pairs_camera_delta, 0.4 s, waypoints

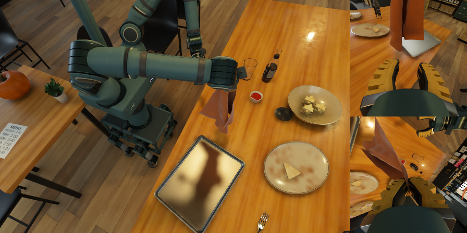R 187 -125 650, 37 -9 92, -25 -97 0, 0. L 135 -190 949, 19 98 -11, -98 19 -1, 40. Camera 941, -9 -53 -85

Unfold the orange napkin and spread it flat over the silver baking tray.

R: position x=+0 y=+0 z=+0 grip=-1 | L: grip=-1
